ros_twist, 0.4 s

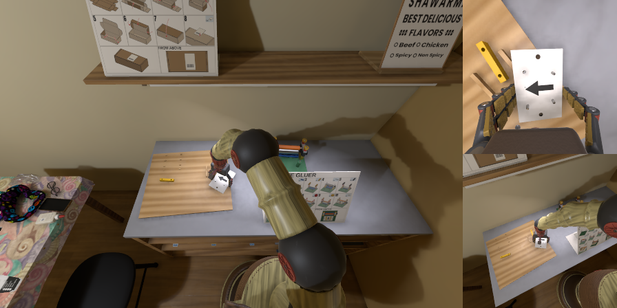R 530 380 22, 1 0 -100, -28 -96 -1, 102. Base. Camera 52 214 931, 60 13 -79, 22 -98 0

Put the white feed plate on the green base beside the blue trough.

twist: {linear: {x: 0.000, y: 0.001, z: 0.000}, angular: {x: -0.01, y: 0.01, z: 0.00}}
gripper: {position: 0.089}
cmd_vel: {linear: {x: 0.000, y: 0.000}, angular: {z: 0.000}}
